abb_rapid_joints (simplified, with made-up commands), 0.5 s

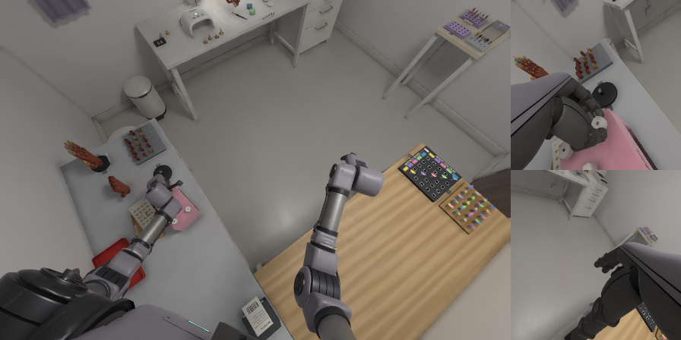R joints 20 -12 81 -13 -64 2, 597 -184 315, 0 0 -100, 100 0 0, 96, tips 15 -12 123, 26 105 124, 5 106 125, -16 106 122, -40 102 103. L joints -17 19 77 -21 -48 84, 307 503 134, 0 -1 -100, -44 -90 1, 16, tips 14 -29 124, 22 -60 125, 5 -61 125, -12 -42 56, -28 -40 50. Torso joints 745. Base. Camera 212 21 1052, 34 14 -93, 38 -93 0
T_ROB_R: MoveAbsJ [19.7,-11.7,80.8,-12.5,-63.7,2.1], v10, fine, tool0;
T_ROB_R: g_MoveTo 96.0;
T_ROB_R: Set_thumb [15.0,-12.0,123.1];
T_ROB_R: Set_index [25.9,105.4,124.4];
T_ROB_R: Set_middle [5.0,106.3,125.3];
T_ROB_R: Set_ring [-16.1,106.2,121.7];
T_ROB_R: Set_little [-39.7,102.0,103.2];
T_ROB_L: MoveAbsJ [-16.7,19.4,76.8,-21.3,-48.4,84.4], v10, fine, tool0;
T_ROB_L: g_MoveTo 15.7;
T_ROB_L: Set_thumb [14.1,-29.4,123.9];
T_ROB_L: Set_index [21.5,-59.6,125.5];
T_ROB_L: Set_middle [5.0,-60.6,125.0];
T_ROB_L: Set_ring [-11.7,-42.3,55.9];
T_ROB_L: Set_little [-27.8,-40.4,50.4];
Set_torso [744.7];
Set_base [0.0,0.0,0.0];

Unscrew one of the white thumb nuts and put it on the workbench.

T_ROB_R: MoveAbsJ [19.7,-11.7,80.9,-12.4,-63.8,2.1], v10, fine, tool0;
T_ROB_L: MoveAbsJ [2.4,14.9,61.6,-15.5,-85.6,127.4], v200, fine, tool0;
T_ROB_L: g_MoveTo 0.9;
T_ROB_L: Set_thumb [16.2,-41.1,120.9];
T_ROB_L: Set_index [20.6,-51.6,122.7];
T_ROB_L: Set_middle [5.0,-54.2,122.7];
T_ROB_L: Set_ring [-11.6,-42.3,55.8];
T_ROB_L: Set_little [-27.4,-39.7,51.1];
